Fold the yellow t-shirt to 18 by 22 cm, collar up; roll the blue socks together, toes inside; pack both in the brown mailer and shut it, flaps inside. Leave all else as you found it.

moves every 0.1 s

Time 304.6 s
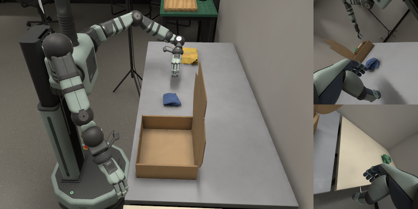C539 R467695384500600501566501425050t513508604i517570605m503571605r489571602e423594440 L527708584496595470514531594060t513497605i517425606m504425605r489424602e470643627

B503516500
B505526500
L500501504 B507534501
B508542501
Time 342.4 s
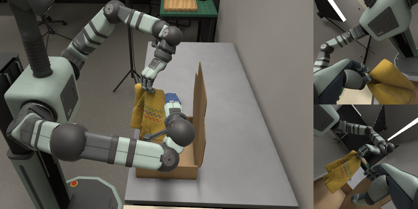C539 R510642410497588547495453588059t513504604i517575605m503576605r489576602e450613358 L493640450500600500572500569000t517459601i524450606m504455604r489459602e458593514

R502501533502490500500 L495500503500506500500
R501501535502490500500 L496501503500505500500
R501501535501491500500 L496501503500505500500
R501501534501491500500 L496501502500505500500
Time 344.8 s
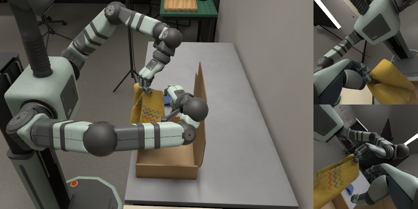C539 R512643433486587548476450583059t513504604i517575605m503576605r489576602e463622370 L491641451500600500580500559000t517459601i524450606m504455604r489459602e459594513

Re494495492
Re495497494
hold
Re497498496
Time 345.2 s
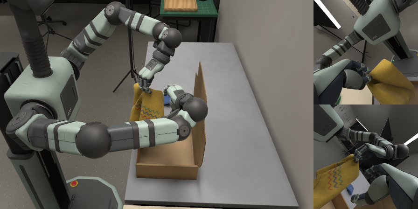C539 R511643433486587548475450583059t513504604i517575605m503576605r489576602e460620367 L491641451500600501580500559000t517459601i524450606m504455604r489459602e459594513

hold
Re497499496
R499501501
hold
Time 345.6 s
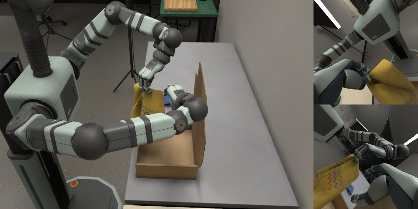C539 R511643433486586548475450583059t513504604i517575605m503576605r489576602e458619364 L491641451500600500580500559000t517459601i524450606m504455604r489459602e459594513

R500500501
R502500507499500499500t500496500i500504500m500504500r500504500
R503502515498498499500t500492500i500507500m500507500r500507500
R504503520497497499500t500490500i500510500m500509500r500509500
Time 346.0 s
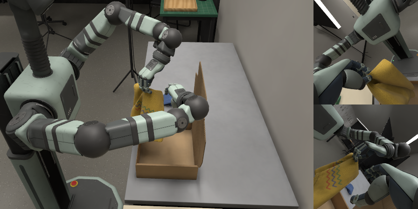C539 R513644435486587547474451583066t513500604i517579605m503579606r489579602e460619367 L491641451500600501581500559000t517459601i524450606m504455604r489459602e459594513

R505504523497497499500i500507500
R504505525497497499500r500504500
R503506526497497499500
R501507527497495498500e509502527
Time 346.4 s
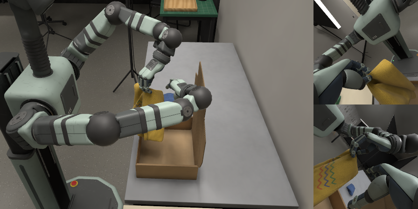C539 R515646446485589542469455584080t513493604i518586605m503585606r489586602e465620377 L491641451500600501580500559000t517459601i524450606m504455604r489459602e459594513

R499508528497493498500
R496509529496491498500
R496511529495490497500
R495511525495489497500
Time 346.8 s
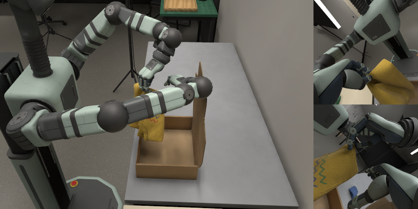C539 R515651458482592535457461582080t513493604i518586605m503585605r489586602e469621391 L491641451500600500580500559000t517459601i524450606m504455604r489459602e459594513

R493510519495489497500
R490508514496489497500
R488507509497490497500
R486505506497491498500
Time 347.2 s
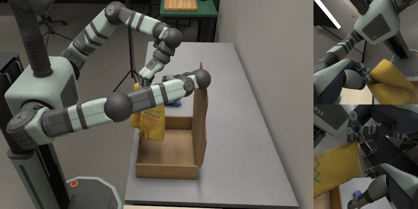C539 R512655465481595526443468576080t513493604i518586605m503585605r489586602e470623402 L491641452500600500580500559000t517459601i524450606m504455604r489459602e459594513

R485503503497492498500
R489502501
hold
R498500499500500500500
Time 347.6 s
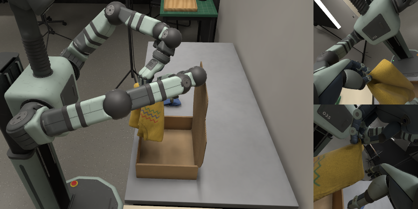C539 R508656465481596522437471572080t513493604i518586605m503585605r489586602e469621403 L491641452500600500581500559000t517459601i524450606m504455604r489459602e459594513

hold
hold
R498499500
hold
hold
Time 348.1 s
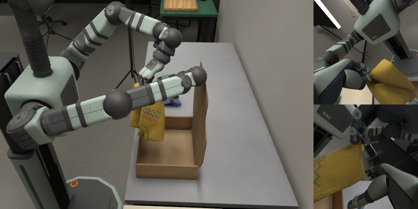C539 R508656466481596522437471572080t513493604i518586605m503585605r489586602e470621403 L491641452500600500580500559000t517459601i524450606m504455604r489459602e459594513

hold
hold
hold
hold
R495499496
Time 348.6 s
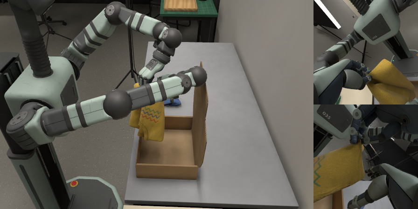C539 R508656466481596522437471572080t513493604i518586605m503585605r489586602e470621403 L491641452500600500580500559000t517459601i524450606m504455604r489459602e459594513

R491499492500499500500t500501500r500499500
R488499488i500499500
R486500488t500503500i501500500m500499500r500498500
R488499489i500497500m500498500r500497500
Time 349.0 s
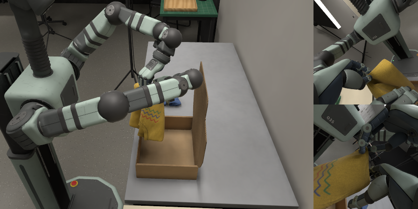C539 R503656461481596522436471572077t513495604i518585605m503585605r489585602e468617396 L491641451500600500580500559000t517459601i524450606m504455604r489459602e459594513

R490499491t500508502i500498501r500498500
R494499495t500501500i500499500m500499500
R497500498i500499500m500499500
hold
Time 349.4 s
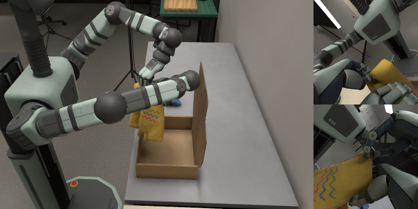C539 R502656459481596522436471572073t513498605i518583606m503583605r489583602e467615392 L491641451500600500580500559000t517459601i524450606m504455604r489459602e459594513

Rt500501500m500497500r500496500
Rt500505500i500496500m500494500r500493500
Rt500509500i500493500m500491500r500490500
Rt499511500i500490500m500489500r500489500
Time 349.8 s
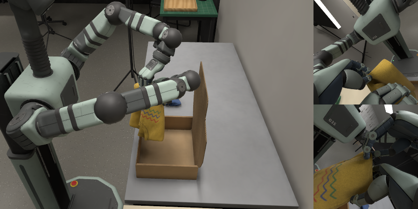C539 R502656459481596522436471572061t513503605i518577606m503576605r489575602e467615392 L491641451500600500580500559000t517459601i524450606m504455604r489459602e459594513

Rt499511500i500491500m500489500r500489500
Rt500511500i500491500m500489500r500495500
Rt500503500i500491500m500495500r500495500
Rt500503500i500497500m500496500r500496500
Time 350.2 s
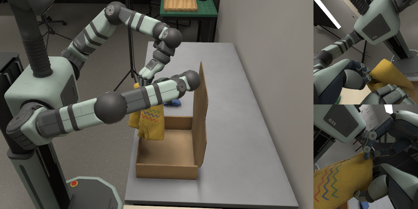C539 R502656459481596522436471572040t513513605i518566606m503565606r489567602e467615392 L491641451500600500581500559000t517459601i524450606m504455604r489459602e459594513

Rt500502500i500496500
Rt500506499i500495499m500497499r500495500
Rt501517497i500488498m500494499r500493500
Rt502524494i500485497m500491498r500493500
Rt503526491i499484495m500490497r500494500
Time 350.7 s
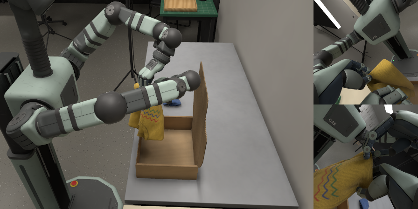C539 R502656459481596522436471572018t513527602i518555604m503559604r489559602e467615392 L491641451500600500581500559000t517459601i524450606m504455604r489459602e459594513

Rt502521492i499486496m500490498r500494500
Ri499489496m501492498r500494500
Rt502514494i500488497m501493499r500495500
Rt502516493i500487496m500493499r500495500
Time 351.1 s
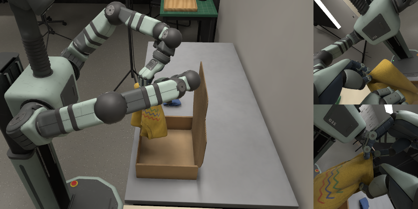C539 R502656459481596522436471572004t514535601i517551603m504552603r489552602e467615392 L491641451500600500580500559000t517459601i524450606m504455604r489459602e459594513

Rt502517492i500486495m500493498r500496500
Rt502518492i500485495m500492498r500496500
Rt502519490i500484494m501492497r500496500
Rt502520490m500492497
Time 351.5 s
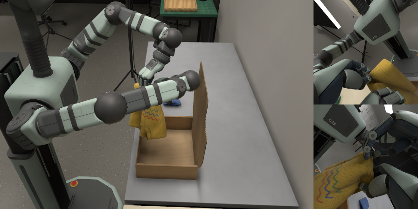C539 R502656459481596522436471572003t515534602i519549605m504550604r489548603e467615392 L491641451500600500580500559000t517459601i524450606m504455604r489459602e459594513

Ri498484494m500491497r500497500
Rt501521490
R498499499i498483493r500498500
Rt502523489m501491496r500497499
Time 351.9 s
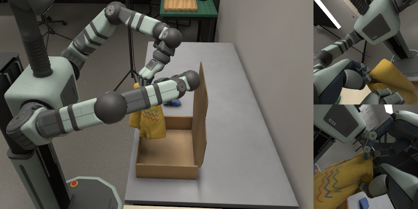C539 R502656459481596522436471572003t514533602i517549605m503549605r489545603e467615392 L491641451500600500580500559000t517459601i524450606m504455604r489459602e459594513

Ri500482493
Rm501490496
Ri498482492
Rt501524488i497482492r500498500
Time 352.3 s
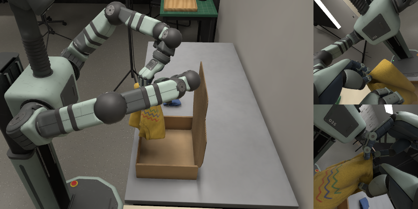C539 R502656459481596522436471572003t515533603i520548605m504548605r489544602e467615392 L491641451500600500580500559000t517459601i524450606m504455604r489459602e459594513

Rt501525487m500490495
hold
hold
Ri500481492
